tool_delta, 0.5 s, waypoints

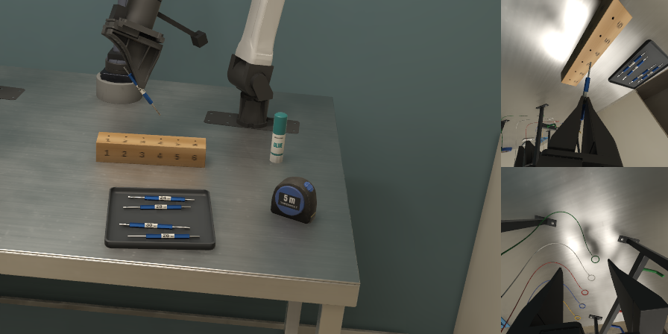R -557 555 1442, -3 100 5, 99 3 -13, 75. L -151 536 1432, -25 88 -41, 42 -28 -86, 7. Camera 1531, 4 43 90, 100 -9 0

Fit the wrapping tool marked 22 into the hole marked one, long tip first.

R500500500 L481476506504450467493
